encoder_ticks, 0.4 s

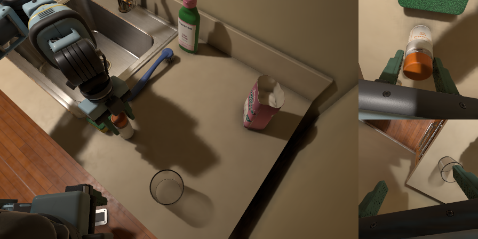R joints 144 16 -90 91 -60 97 -103, 431 -24 268, 0 0 -100, 0 100 0, 110. L joints 101 67 -71 128 87 -85 16, 421 260 78, 17 -18 -97, 71 71 0, 48. Torso joints 432. Camera 547 -14 611, 5 45 -89, 99 -11 0
3689,2228,1024,3086,1360,3155,881,110,3198,2809,1244,3509,3040,1078,2225,48,432

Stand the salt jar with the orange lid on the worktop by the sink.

3689,2228,1024,3086,1360,3155,881,110,3194,2810,1242,3510,3035,1082,2224,66,432
